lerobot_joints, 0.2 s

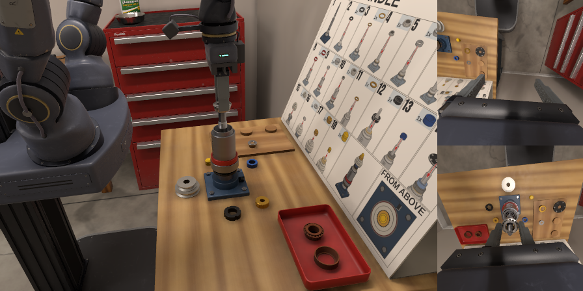R joints 1 15 8 106 -25 64 19, 415 -226 220, 0 0 -100, 1 100 0, 36. L joints -14 17 3 83 -20 86 20, 452 185 342, 0 0 -100, 0 100 0, 110. Torso joints 503. Base. Camera 337 -831 481, 9 85 -52, 99 -14 -5
{"right_j1.pos": 0.7, "right_j2.pos": 15.1, "right_j3.pos": 7.7, "right_j4.pos": 105.7, "right_j5.pos": -24.6, "right_j6.pos": 64.0, "right_j7.pos": 19.1, "right_grip.pos": 33, "left_j1.pos": -14.2, "left_j2.pos": 17.1, "left_j3.pos": 3.0, "left_j4.pos": 83.1, "left_j5.pos": -20.1, "left_j6.pos": 86.2, "left_j7.pos": 19.6, "left_grip.pos": 100, "t1.pos": 503.3, "forward.pos": 0.0, "left.pos": 0.0, "turn_left.pos": 0.0}

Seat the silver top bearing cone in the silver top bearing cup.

{"right_j1.pos": 1.2, "right_j2.pos": 16.8, "right_j3.pos": 7.0, "right_j4.pos": 107.6, "right_j5.pos": -25.6, "right_j6.pos": 60.4, "right_j7.pos": 19.8, "right_grip.pos": 24, "left_j1.pos": -14.2, "left_j2.pos": 17.1, "left_j3.pos": 3.0, "left_j4.pos": 83.1, "left_j5.pos": -20.1, "left_j6.pos": 86.2, "left_j7.pos": 19.6, "left_grip.pos": 100, "t1.pos": 503.4, "forward.pos": 0.0, "left.pos": 0.0, "turn_left.pos": 0.0}
